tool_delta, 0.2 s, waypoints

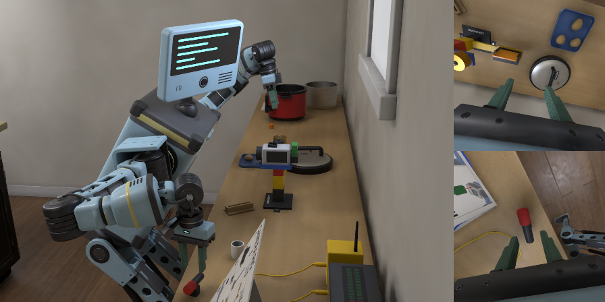R -108 709 1144, 0 100 0, -90 0 43, 41. L 172 492 1937, 21 98 -4, 16 1 99, 58. Base. Camera 792, -1 33 94, 100 3 0

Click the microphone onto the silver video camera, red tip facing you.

R499500505500500499500 L499499500 B500500500
